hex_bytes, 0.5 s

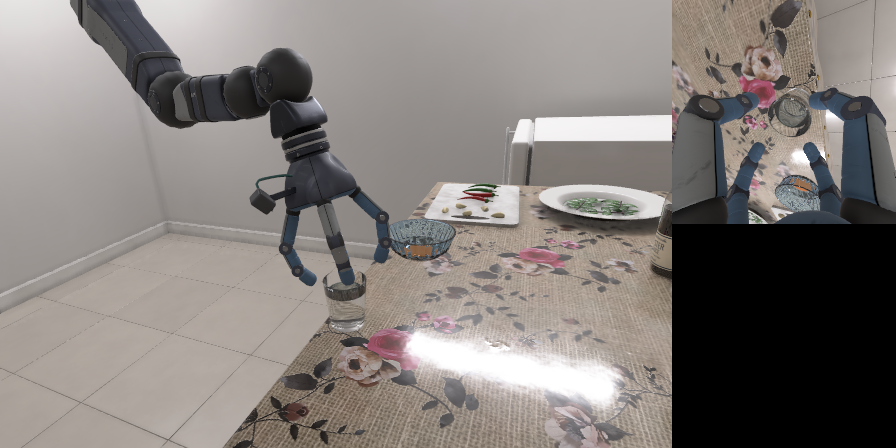R -7 242 489, 23 95 -20, -5 22 97, 81, tips 0 -49 147, 48 0 147, 0 48 147, -48 0 147. Camera 334, -3 35 94, 100 7 0

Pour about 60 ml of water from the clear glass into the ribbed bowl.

88F873A2980080080094880085C7F47938007F48007937F486D8007F4
